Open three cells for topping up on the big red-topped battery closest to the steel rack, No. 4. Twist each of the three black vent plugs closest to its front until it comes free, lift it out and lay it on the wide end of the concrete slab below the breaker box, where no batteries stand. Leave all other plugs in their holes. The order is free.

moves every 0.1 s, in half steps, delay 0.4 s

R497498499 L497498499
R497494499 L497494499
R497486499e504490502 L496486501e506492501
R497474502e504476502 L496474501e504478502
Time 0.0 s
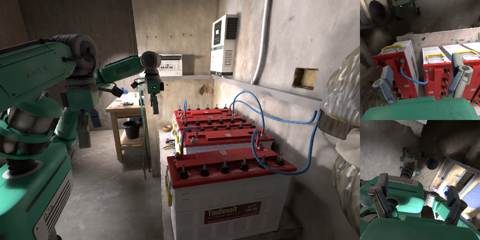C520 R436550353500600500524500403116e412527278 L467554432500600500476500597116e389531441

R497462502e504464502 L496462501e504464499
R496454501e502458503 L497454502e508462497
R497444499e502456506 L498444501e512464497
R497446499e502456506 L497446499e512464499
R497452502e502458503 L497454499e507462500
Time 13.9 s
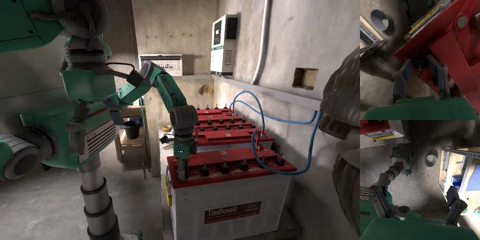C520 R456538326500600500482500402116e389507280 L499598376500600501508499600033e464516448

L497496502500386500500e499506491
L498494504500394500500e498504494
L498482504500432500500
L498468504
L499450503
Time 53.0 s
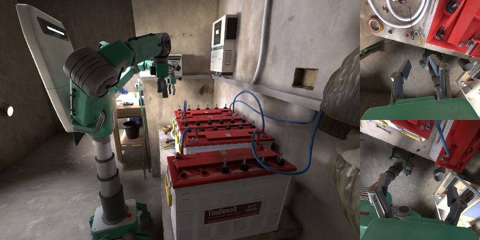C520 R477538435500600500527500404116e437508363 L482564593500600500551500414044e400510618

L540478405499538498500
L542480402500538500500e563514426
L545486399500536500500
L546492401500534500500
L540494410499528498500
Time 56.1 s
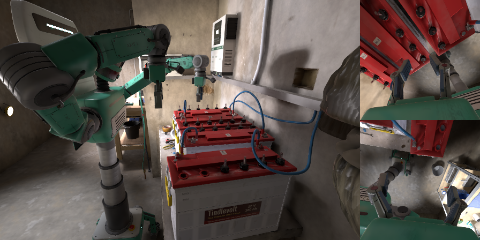C520 R477538384500600500502500400116e417509321 L532556481499600500462500408044e469513528

B520455437
B517461446
B513469457
B510478469
B506488483
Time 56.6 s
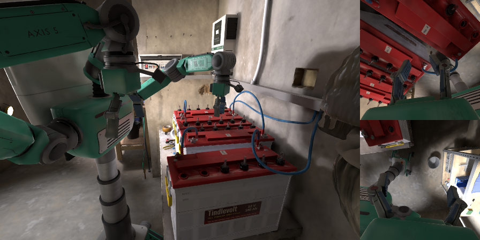C520 R462538332500600500474500403116e389508290 L541556411499600501438500421044e494513477

hold
hold
hold
hold
hold
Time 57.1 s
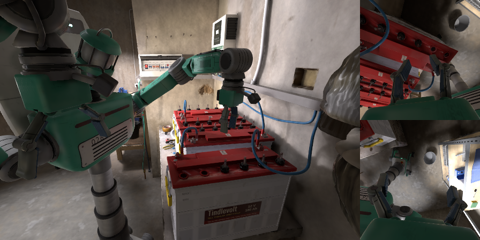C520 R450538311500600500463500407116e377506281 L539556380500600501429500429044e500513458

hold
hold
hold
hold
hold
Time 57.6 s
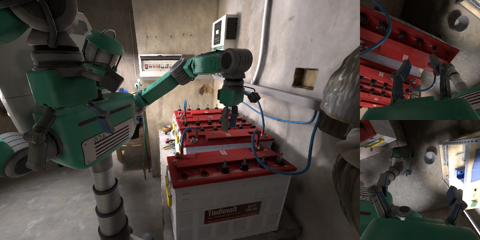C520 R452537314500600499463499407116e377507281 L540556383499600500429499429044e500513457

R500496507 L500524510 B500500500
L500552510499500498500
L501580509
L501592509
L502586511
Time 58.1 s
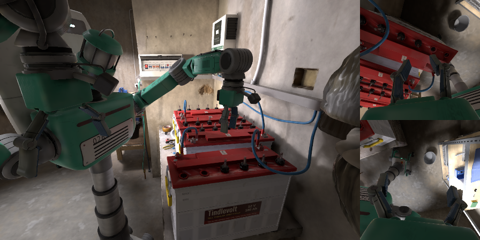C520 R451538312500600500463500407116e376507281 L539556381500600500429500429044e500513457

L500566510
L498542508
L499524506
L498510504
Le507514496
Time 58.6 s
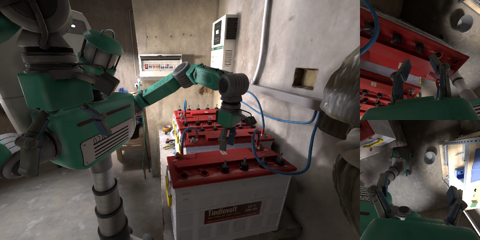C520 R451538312500600500463500407116e376507280 L540576383500600500429500429044e504518461

hold
hold
L499530503
L498562501
L498570501498500501500
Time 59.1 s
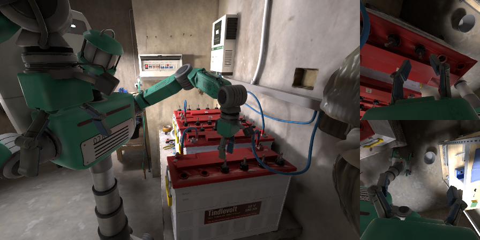C520 R451538312500600500463500407116e376508280 L540583383500600500429500429044e506521462

L498552501
L498532504
L496518505
L498506504
hold
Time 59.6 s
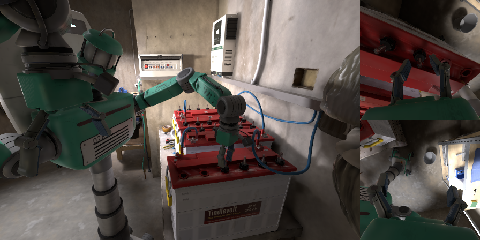C520 R451538312500600500463500407116e376508280 L540595383500600500429500429044e508525461

hold
L498496504500500500460
L498496504500500500460
L498496504500500500460
hold
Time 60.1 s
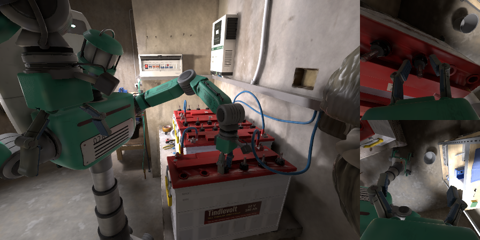C520 R451538312500600500463500407116e376507280 L540599383500600499429499429044e509526461

L498498501500500500461
hold
L498498501500482500500
L498496501500450500500
L498496501500418500500e492492488
L498496501500394500500
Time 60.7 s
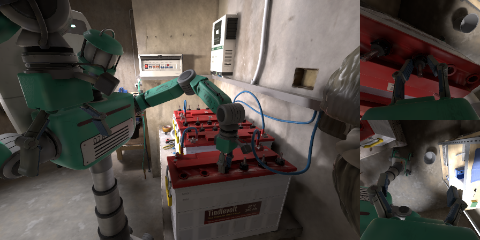C520 R451538312500600500463500407116e376507280 L540599383500600500429500429033e509526461

L499496503500386500500
L499496503500384500500
L499496503502386499500e484486480
L499496503502386499500
L499496503500386500500
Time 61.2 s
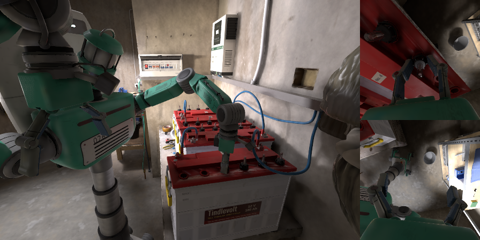C520 R451538313500600500463500407116e376507280 L540598383500600500483500401033e506522459

L499496503502386499500
L498496504502386499500
L498496504500386500500
L498496504500386500500e479492473
L498496504500386500500
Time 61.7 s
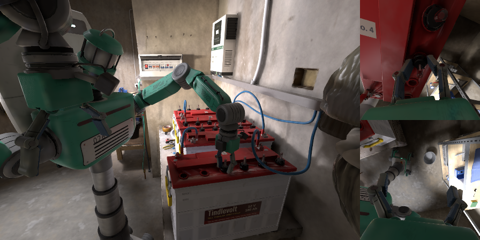C520 R451538312500600500463500407116e376507280 L540598383500600500570500428033e502518456

R498496504 L498496504500386500500
L498496504500386500500
L498496504500388500500
L498496504500386500500
L498496504500386500500e480500470
